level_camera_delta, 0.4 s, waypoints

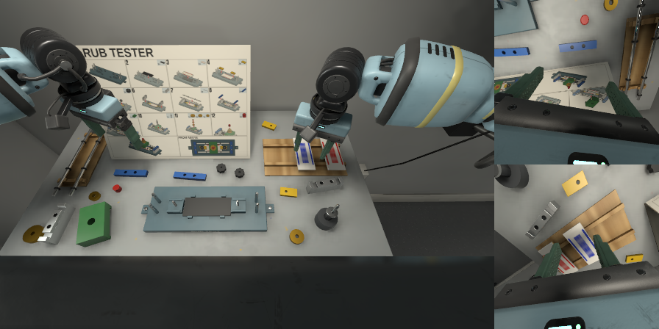R 162 419 329, 0 100 0, -93 0 38, 57. L -327 395 351, 0 100 0, -93 0 36, 110. Base. Head 0 56. Camera 515, 0 83 56, 100 0 0

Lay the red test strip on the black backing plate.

R596529549500456500500 L500500500 B500500500 E500500
